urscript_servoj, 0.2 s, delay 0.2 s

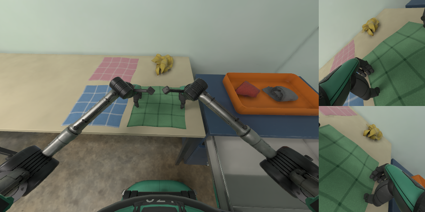R joints 35 29 -42 105 13 -81 48, 531 -117 800, -1 0 -100, 100 -6 -1, 46, tips 15 16 124, 21 77 125, 4 78 126, -13 78 122, -27 80 109. L joints 36 29 -41 103 17 -76 41, 541 114 800, 0 0 -100, -100 6 0, 45, tips 15 -17 125, 21 -77 125, 4 -77 125, -13 -78 121, -28 -79 109. Torso joints 240. Base. Head 0 45. Camera 136 0 1284, 61 0 -79, 0 -100 0
servoj([0.6153, 0.5044, -0.7408, 1.8391, 0.2317, -1.4088, 0.8414]) # right
rq_move(132) # right
set_thumb([0.015, 0.016, 0.124]) # right
set_index([0.021, 0.077, 0.125]) # right
set_middle([0.004, 0.078, 0.126]) # right
set_ring([-0.013, 0.078, 0.122]) # right
set_little([-0.027, 0.080, 0.109]) # right
servoj([0.6219, 0.5065, -0.7226, 1.8061, 0.2902, -1.3268, 0.7100]) # left
rq_move(134) # left
set_thumb([0.015, -0.017, 0.125]) # left
set_index([0.021, -0.077, 0.125]) # left
set_middle([0.004, -0.077, 0.125]) # left
set_ring([-0.013, -0.078, 0.121]) # left
set_little([-0.028, -0.079, 0.109]) # left
set_torso([0.240])
set_base([0.000, 0.000, 0.0000])
set_head([0.0013, 0.7862])

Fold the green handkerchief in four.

servoj([0.6084, 0.5036, -0.7440, 1.8319, 0.2253, -1.3970, 0.8440]) # right
set_thumb([0.015, 0.016, 0.125]) # right
set_ring([-0.013, 0.079, 0.122]) # right
set_little([-0.027, 0.081, 0.109]) # right
servoj([0.6152, 0.5046, -0.7260, 1.7935, 0.2836, -1.3100, 0.7105]) # left
rq_move(133) # left
set_thumb([0.015, -0.016, 0.125]) # left
set_little([-0.028, -0.080, 0.109]) # left
